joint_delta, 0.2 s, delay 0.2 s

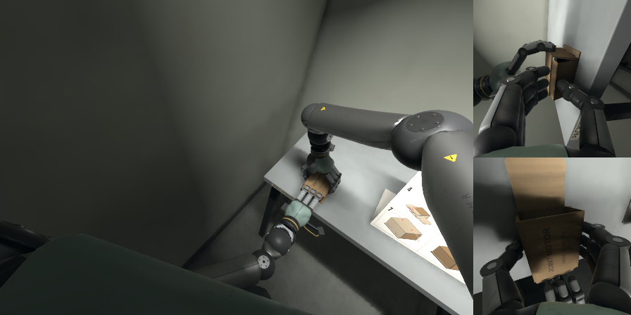R joints 90 1 -132 53 -74 21 -104, 600 -178 36, -13 -30 -95, -39 -86 32, 86, tips 0 -54 144, 23 50 146, 0 50 147, -23 50 146. L joints 0 1 -56 88 32 -7 2, 523 -145 50, 90 -41 -15, -14 6 -99, 12, tips 0 17 145, 23 -13 146, 0 -13 146, -23 -13 146. Torso joints 787. Base. Camera 126 22 687, 60 18 -78, 28 -96 0

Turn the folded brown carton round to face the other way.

R494493496493497504500485t500531497i500483500m500482500r500482500 L509493504489496503504497t500497500i500500500m500500500r500500500 B500500500
